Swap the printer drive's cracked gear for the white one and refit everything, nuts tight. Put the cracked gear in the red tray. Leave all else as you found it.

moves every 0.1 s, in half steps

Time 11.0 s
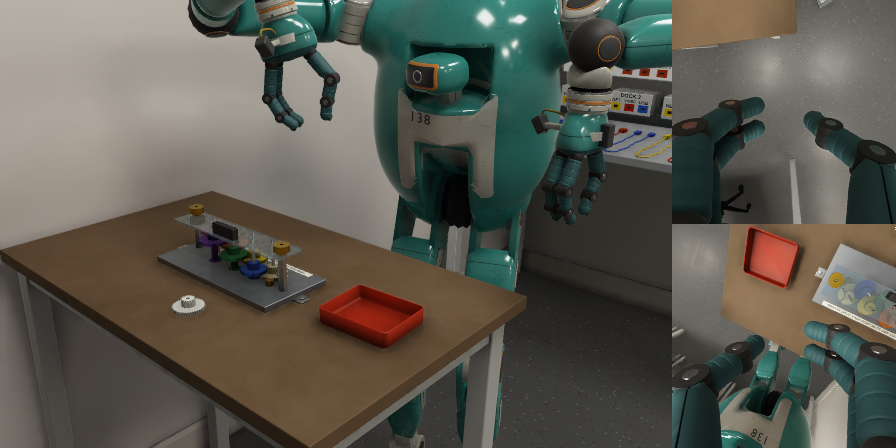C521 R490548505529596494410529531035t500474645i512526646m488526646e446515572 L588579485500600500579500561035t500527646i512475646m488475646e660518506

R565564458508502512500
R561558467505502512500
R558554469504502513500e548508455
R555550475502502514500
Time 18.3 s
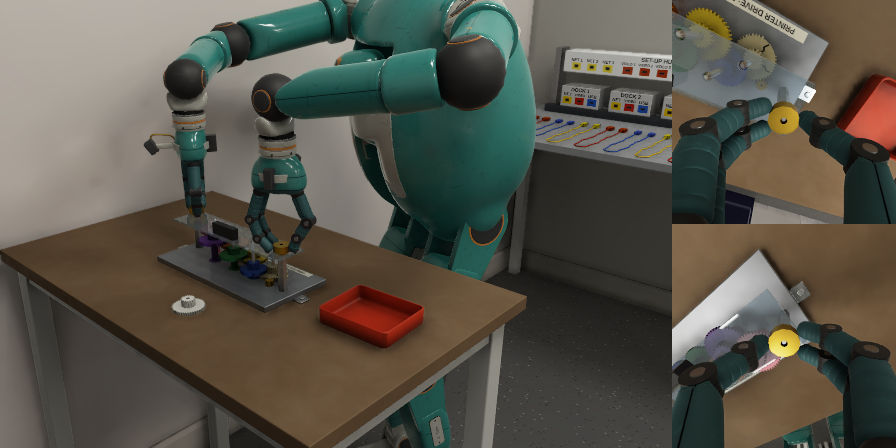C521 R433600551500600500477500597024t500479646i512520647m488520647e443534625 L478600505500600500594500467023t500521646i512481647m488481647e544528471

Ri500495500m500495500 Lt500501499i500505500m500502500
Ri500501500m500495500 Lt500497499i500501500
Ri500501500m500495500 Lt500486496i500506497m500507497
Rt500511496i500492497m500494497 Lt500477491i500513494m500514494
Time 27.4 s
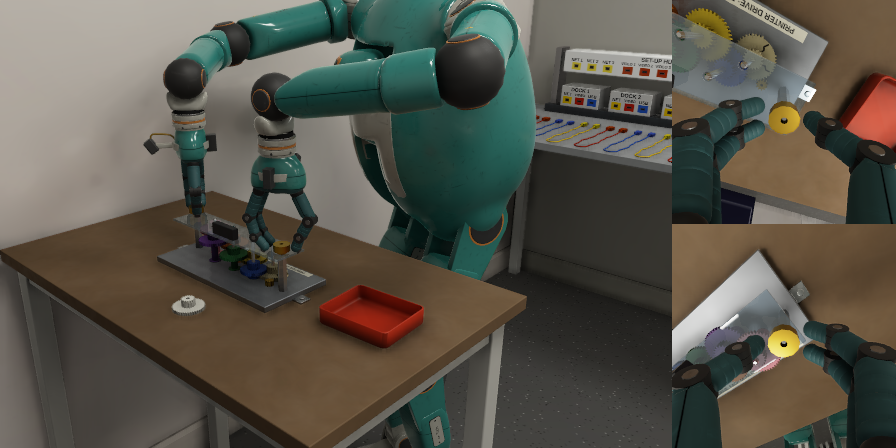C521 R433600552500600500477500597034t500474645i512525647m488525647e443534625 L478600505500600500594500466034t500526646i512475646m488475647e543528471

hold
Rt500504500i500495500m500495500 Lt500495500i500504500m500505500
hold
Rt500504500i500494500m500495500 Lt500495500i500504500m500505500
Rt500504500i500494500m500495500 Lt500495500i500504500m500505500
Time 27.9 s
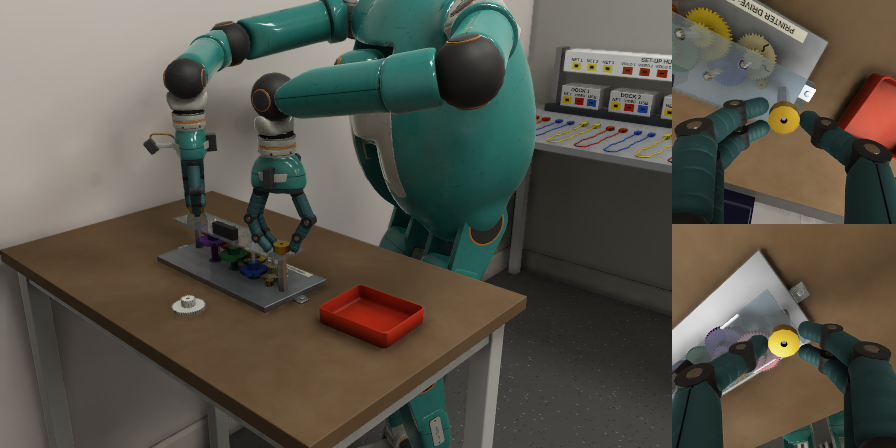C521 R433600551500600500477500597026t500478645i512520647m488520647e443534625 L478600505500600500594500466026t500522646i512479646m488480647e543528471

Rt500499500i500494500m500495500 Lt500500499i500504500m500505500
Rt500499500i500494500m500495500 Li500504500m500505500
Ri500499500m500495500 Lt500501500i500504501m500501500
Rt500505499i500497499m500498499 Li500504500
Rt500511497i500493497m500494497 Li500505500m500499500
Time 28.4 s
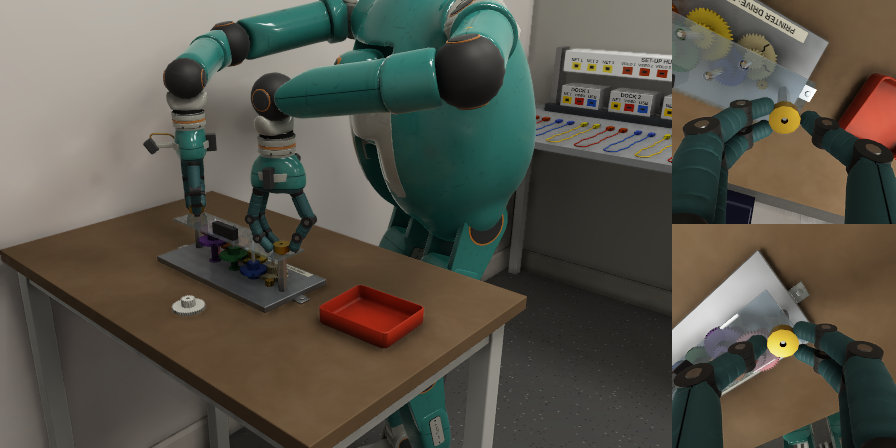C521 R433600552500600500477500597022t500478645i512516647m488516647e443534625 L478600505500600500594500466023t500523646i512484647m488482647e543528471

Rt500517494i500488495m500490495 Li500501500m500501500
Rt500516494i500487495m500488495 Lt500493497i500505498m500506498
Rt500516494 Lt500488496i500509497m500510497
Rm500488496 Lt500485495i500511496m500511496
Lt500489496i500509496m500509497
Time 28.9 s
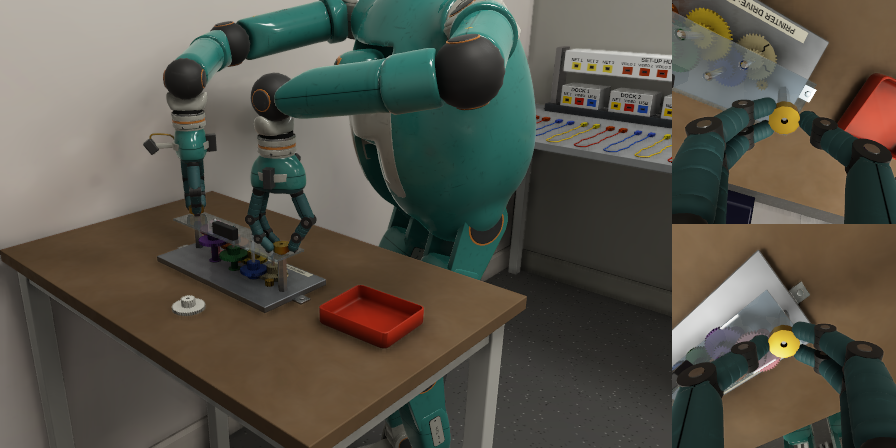C521 R433600552500600500477500597019t500480645i512515646m488516646e443534625 L478600505500600500594500466019t500521645i512485647m488484646e543528471

R500500500500490500500 L500498500500490500500
R500500500500472500500 L500498500500474500500i500509497
R500500500500446500500 L500500500500448500500
R500500500500420500500e497490500 L500498500499418501500
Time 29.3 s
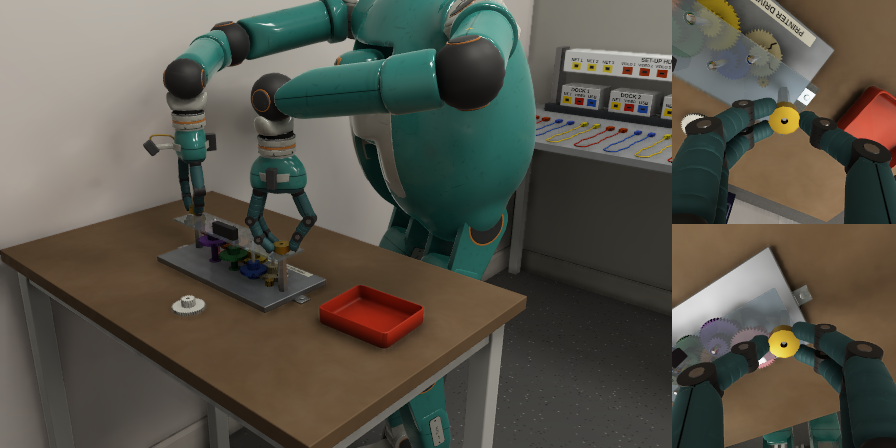C521 R433600552500600500457500590019t500480645i512515646m488516646e443534625 L478600505500600500599500487019t500521645i512485646m488484646e543528471

R500500500499402499500 L500498500499402501500
R500500500499396499500 L501500499500396500500
R500500500500396500500 L500498500500396500500
R501500501500396500500e500490500 L500498500499396499500e499500501
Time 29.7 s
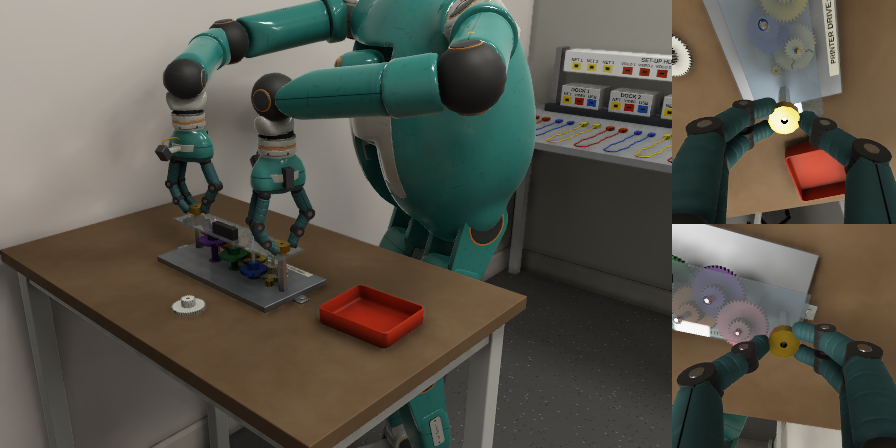C521 R433600551500600500407500536019t500480645i512515646m488516646e442532625 L477600505500600500581500558019t500521645i512485647m488484647e544530471

R501500501499396499500 L500500500499396499500
R500500500499394499500 L501500501500394500500
R500500500499394499500 L501498501499394501500
R500500500500396500500 L501498501499396501500
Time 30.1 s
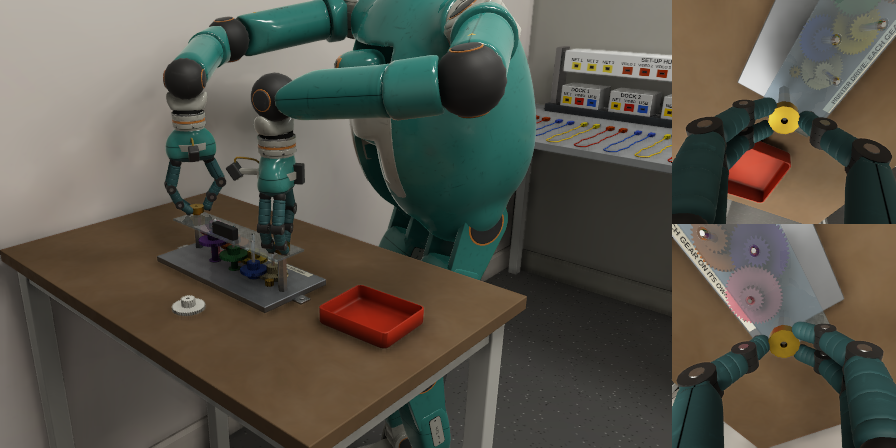C521 R433600551500600500405500469019t500480645i512515646m488516646e442531625 L477600504500600500525500597019t500521645i512485647m488484647e544531471

R500500500500396500500e497490500 L501500501500396500500t500488496i500510496m500511496
R500500500499394499500 L501500501500396500500t500486495i500511495
R500500500499396499500 L501498501499396499500t500485494i500512495m500513495
R500500500499396499500 L501498501499396499500
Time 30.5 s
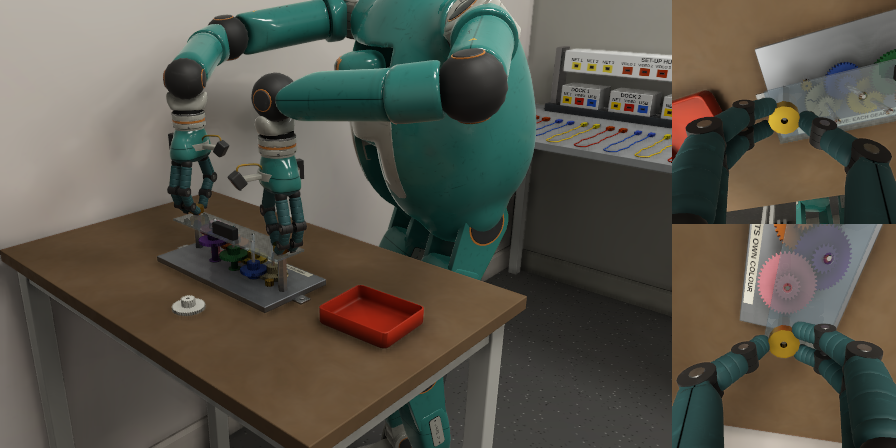C521 R433600551500600500464500407019t500480645i512515646m488516646e442530624 L478600504500600500442500581019t500521645i512486646m488484647e544533471

R500500500500396500500e501494499 L500498503500394500500e501500501
R500500500500396500500 L500498503499394501500
R500500500499394499500 L500498503499396501500
R500500500499394499500 L500498503500396500500
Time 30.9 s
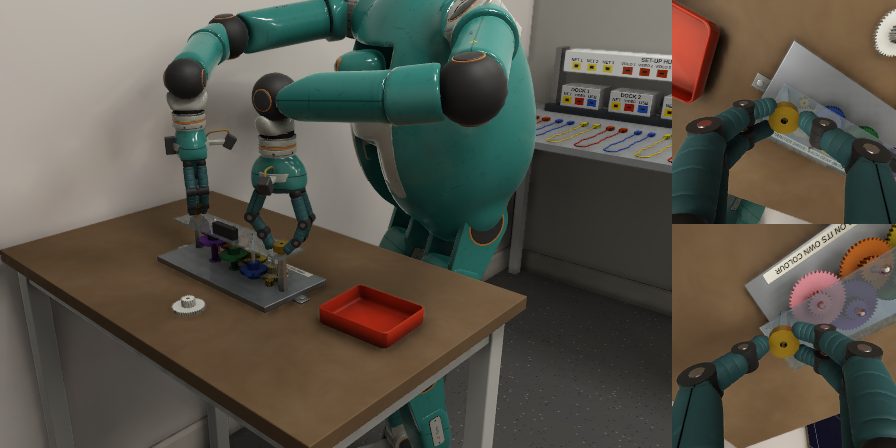C521 R433600551500600500541500409019t500479645i512515646m488516646e442530624 L478600504500600500401500516019t500520645i512486646m488484646e545534472

R500500500500396500500e500492500 L499498501500396500500
R500500500500396500500 L499498501500394500500
R500500500499394499500 L499498501499394501500
R500500500499394499500 L499498501497396500500
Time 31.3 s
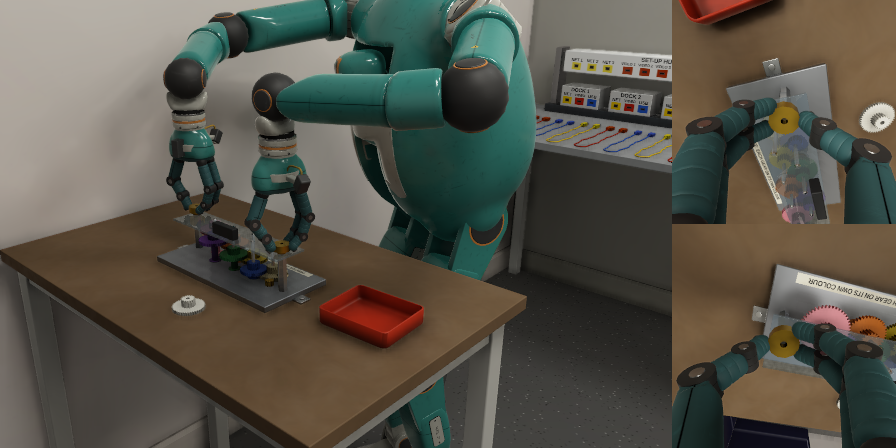C521 R433600551500600500593500464019t500480645i512515646m488516646e442529624 L478600504500600500419500441019t500520645i512486646m488484646e545536472

R500500500499396499500e500494500 L499498501500396500500
R500500500500396500500 L499498501500396500500
R500500500499394501500 L500498500499396501500
R500500500499394499500 L500498500499394501500
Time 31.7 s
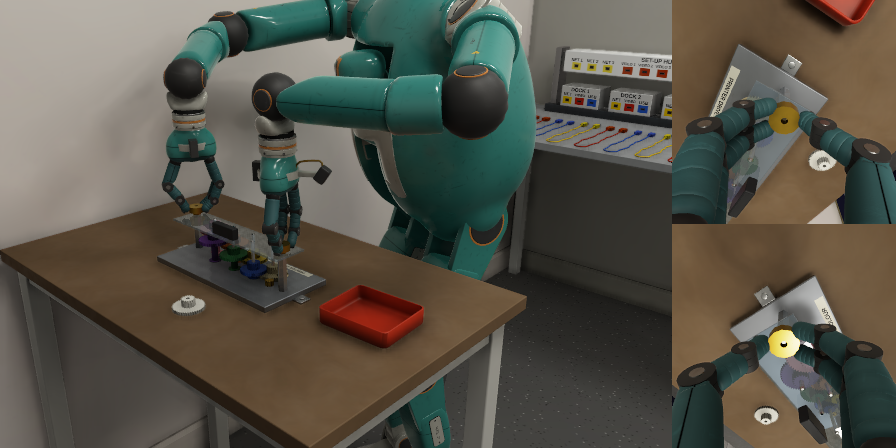C521 R433600551500600500591500541019t500480645i512515646m488516646e442529624 L478599505500600500484500401019t500520645i512486646m488484646e546538472

R500500500499396499500e501496499 L500498500500394500500t500488496i500510496m500511496
R500500500500396500500 L499498499499396499500t500489497i500509497m500510497
R500500500500410500500 L499498499499410499500t500490497i500508497m500509497
R500500500500434500500 L500500500499432501500
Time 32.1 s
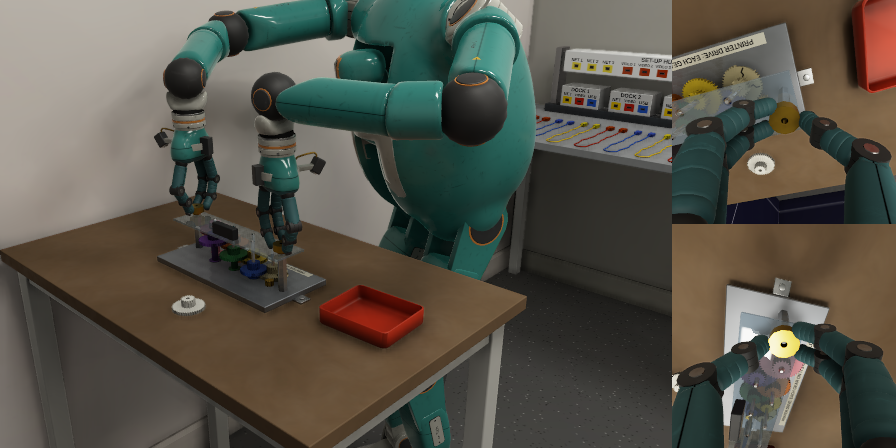C521 R433600552500600500540500592019t500480645i512515646m488516646e442528624 L478599505500600500555500417019t500521645i512486646m488484647e546541473

R500500500500460500500 L500500500499460501500
R500500500500482500500 L500500500500484500500
hold
hold
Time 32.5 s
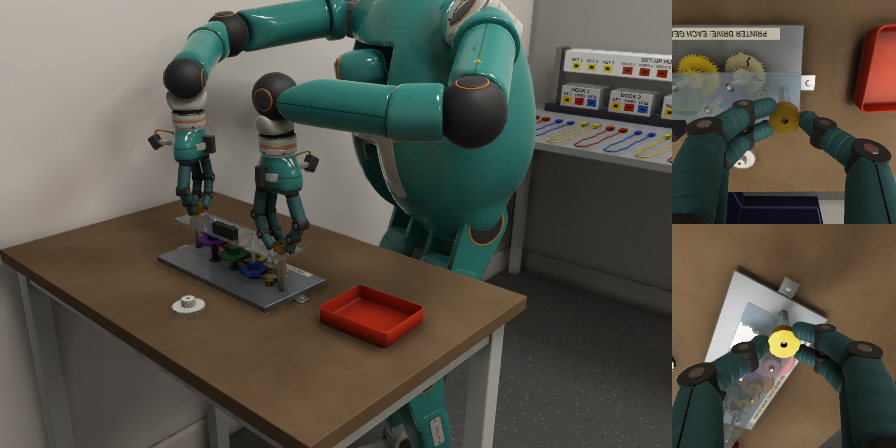C521 R433600551500600500522500598019t500480645i512515646m488516646e442528624 L478599505500600500570500428019t500521645i512486646m488484647e546541473

Rt500512496i500491497m500491497 Lt500492498i500506498m500507498
Rt500504499i500497499m500497499 Lt500497499i500502499m500502499
Rt500499500i500501500m500501500 L501498499t500501500i500499500m500499500
Rt500498500i500502500m500502500 Lt500502500i500498500m500498500
Rt500497500i500503500m500503500 Lt500503500i500497500m500497500
Rt500496500i500504500m500504500 Lt500504500i500496500m500496500
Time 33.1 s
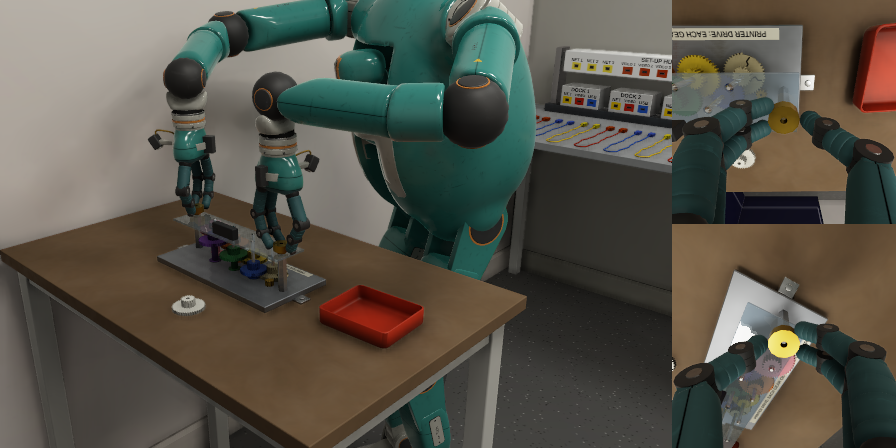C521 R433600551500600500522500598025t500477645i512518647m488519646e442528624 L478599505500600500570500428025t500524646i512483647m488481647e546541473

Rt500495500i500508500m500507500 Lt500504500i500491500m500493500
Rt500498500 Lt500502500i500493500m500495500
hold
R500498500
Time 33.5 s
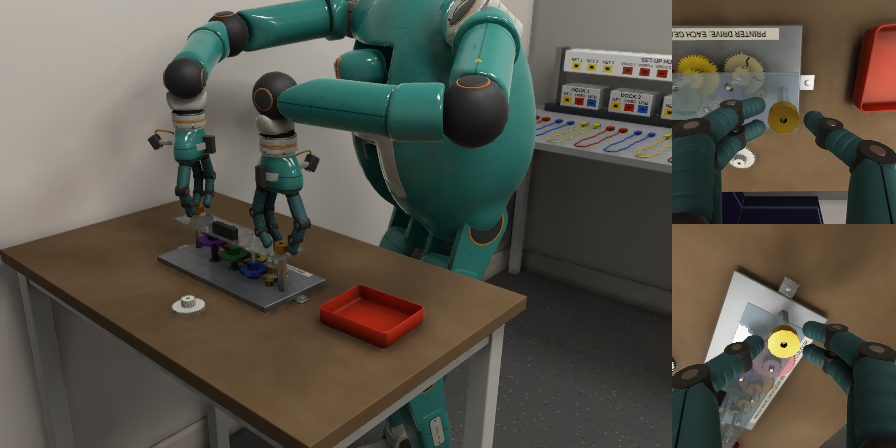C521 R433600552500600500522500598034t500474645i512525647m488525647e442528624 L478599505500600500570500428034t500527646i512475647m488475647e546541473

hold
hold
R500500500500504500500 L499498501500502500500
R500500500500518500500 L499500501500518500500
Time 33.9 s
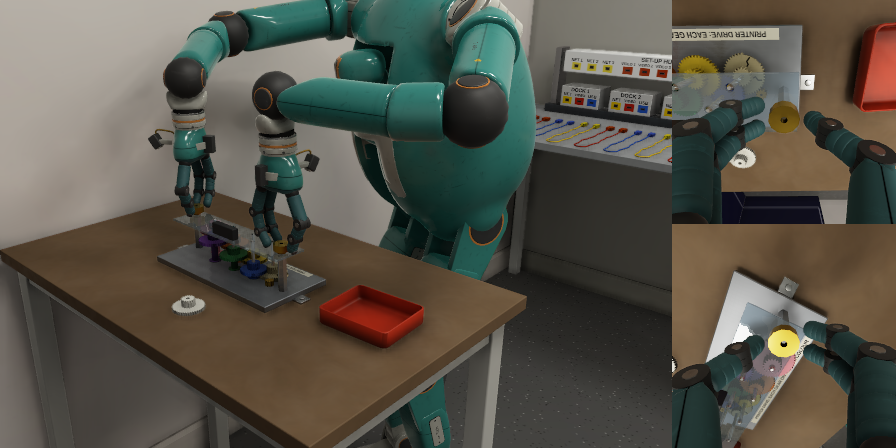C521 R433599551500600500525500597035t500474645i512525647m488525647e442528624 L478599505500600500568500427034t500527646i512475647m488475647e546541473

R500502500500538500500 L500502500500538500500e497490497
R500502500500568500500e499496501 L500502497500566500500
R500500500500592500500 L500500500501592499500
R500496500501602501500 L499498501501602499500
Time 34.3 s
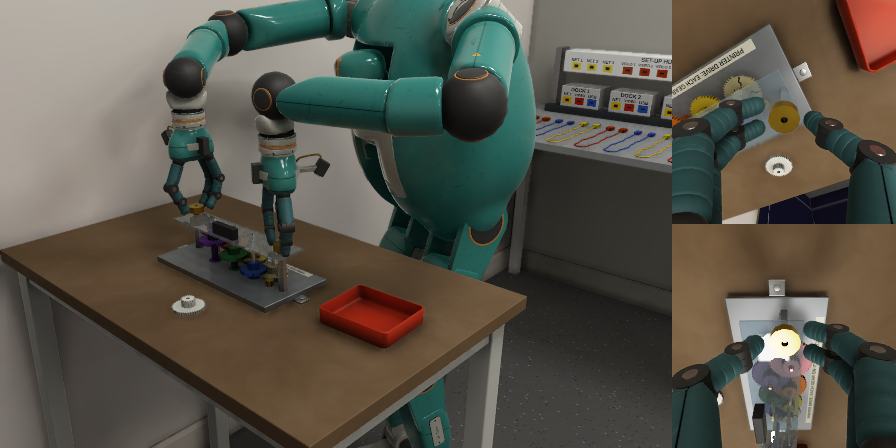C521 R433599551500600500572500569035t500474645i512525647m488525647e442528624 L478599505500600500519500402034t500527646i512475647m488475647e546539472

R501502501501604501500 L500500500500604500500
R500500500500604500500e500500500 L500500500501604501500
R500500500500604500500 L500500500503604500500
R500500500501604501500 L500500500501604499500
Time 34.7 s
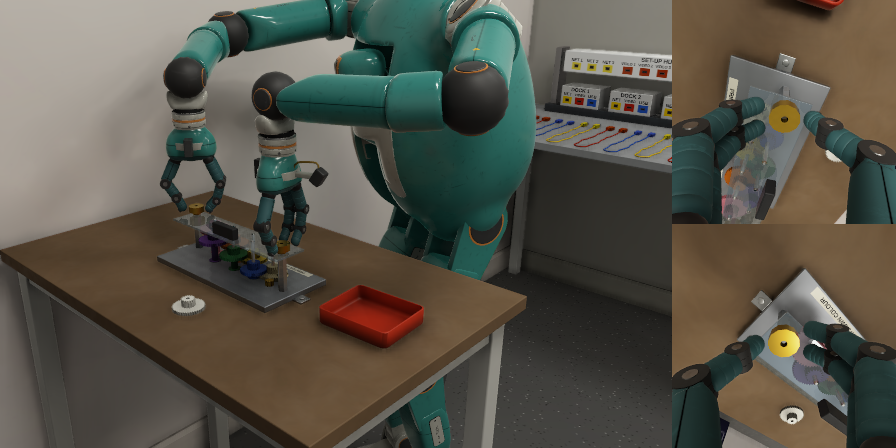C521 R433599552500600500600500508035t500474645i512525647m488525647e442529624 L478599505500600500453500412034t500527646i512475647m488475647e545537472

R500502500500604500500 L500502500500606500500
R499500499500606500500e497498500 L500500500500606500500
R500500500501606499500 L500500500500604500500
R500500500501604501500 L500500500501604501500
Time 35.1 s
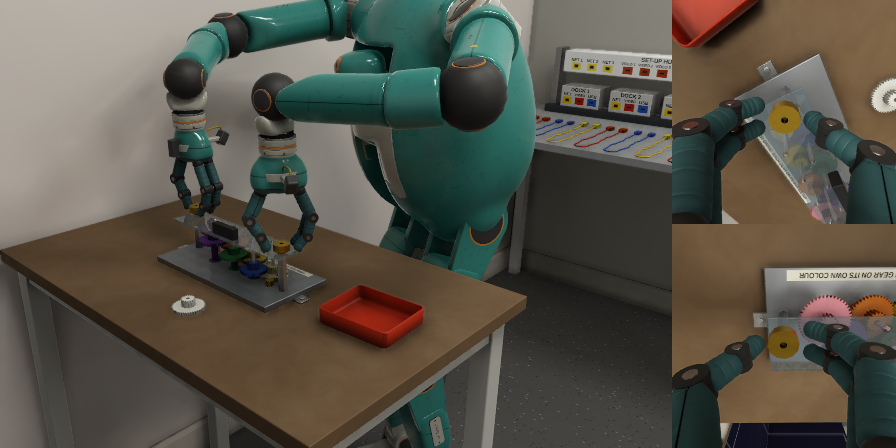C521 R433600551500600500569500428035t500474645i512525647m488525647e442529624 L478599505500600500402500481034t500527646i512475647m488475647e545535472

R499498501501604501500 L499498499503604500500
R500500500500604500500e501500501 L500500500501604499500
R500500500500604500500 L500500500500606500500
R500498500500604500500 L500500500500606500500
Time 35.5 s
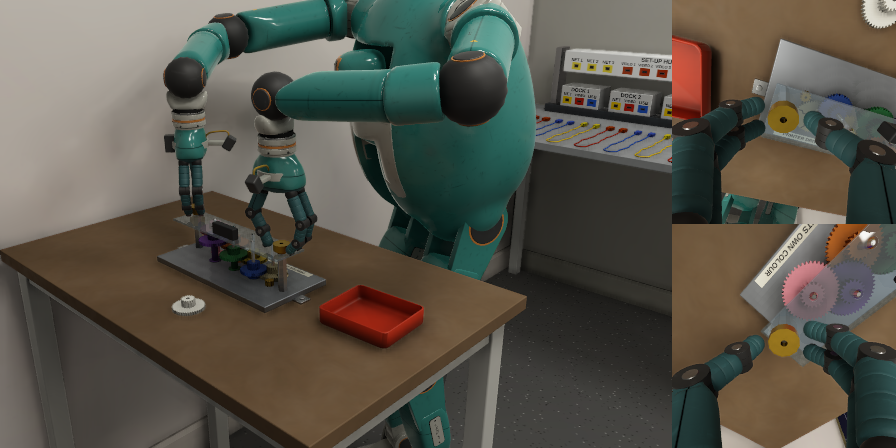C521 R433599552500600500498500400035t500474645i512525647m488525647e442529625 L478599504500600500417500556034t500527646i512475647m488475647e545533472

R500502500500606500500 L500500500501604499500
R500500500501606501500e500500497 L500500500503604500500
R500500500503604500500 L500500500501604501500
R500500500500604500500 L500500500500604500500
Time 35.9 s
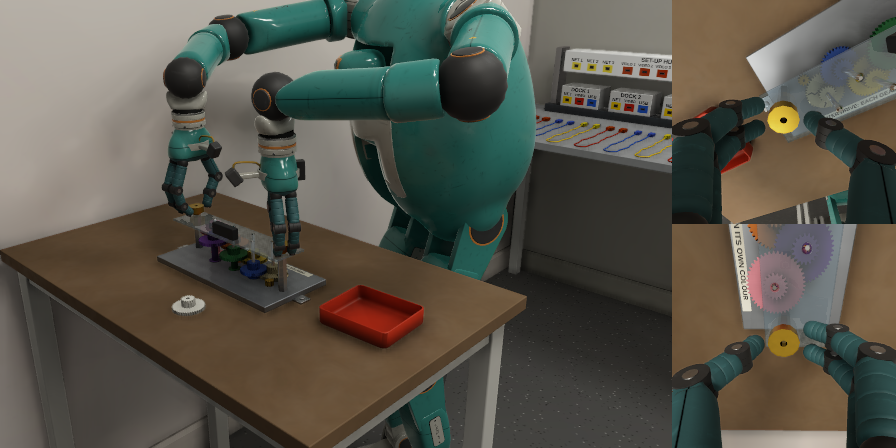C521 R433600551500600500428500431035t500474645i512525647m488525647e442530624 L478599505500600500481500598034t500527646i512475647m488475647e544532471

R500502500500604500500e500502503 L500500500500606500500e497486500
R500500500500604500500 L500500500501606499500
R500498500501604501500 L500498500501604499500
R503502500501604501500 L500500500503604500500
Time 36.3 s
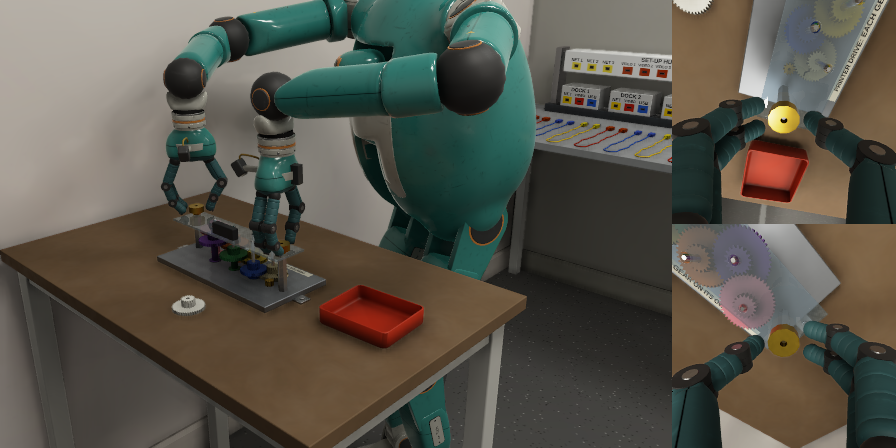C521 R433600552500600500400500502035t500474645i512525647m488525647e442531625 L478599505500600500556500583034t500527646i512475647m488475647e544530471

R501500499500606500500e500502500 L500500500501604501500
R500500500500606500500 L500500500500604500500
R499498501501604501500 L500500500500604500500
R500500500500604500500 L500500500501604499500
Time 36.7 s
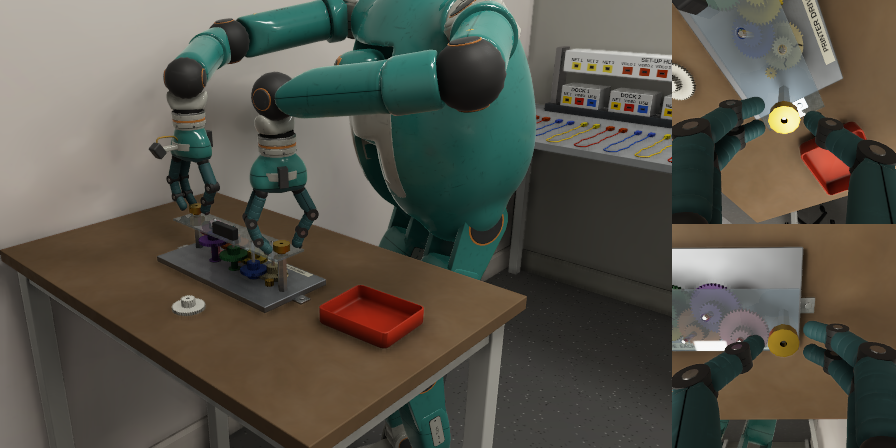C521 R433600552500600500431500572035t500474645i512525647m488525647e442532625 L478599505500600500598500519034t500527646i512475647m488475647e544529471

R500500500500600500500e500502500 L500500500501600499500
R500500500500580500500 L500500500500580500500
R500500500500554500500 L500500500500554500500
R500502500501528499500 L500500500500528500500
